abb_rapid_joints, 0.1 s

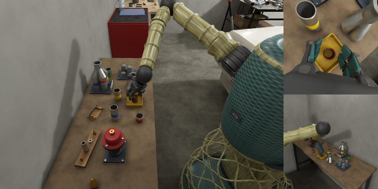R joints 136 60 26 133 -111 -79 -45, 563 -423 61, 18 -43 -88, -92 -39 0, 60. Torso joints 588. Camera 688 374 735, -17 -75 -64, -98 22 0
MoveAbsJ [135.5,60.5,26.0,133.1,-111.5,-78.6,-44.8], vmax, fine, tool0;
g_MoveTo 60.2;
Set_torso [588.1];

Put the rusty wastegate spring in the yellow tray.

MoveAbsJ [138.8,61.4,26.8,133.7,-108.6,-80.7,-46.9], vmax, fine, tool0;
Set_torso [589.1];
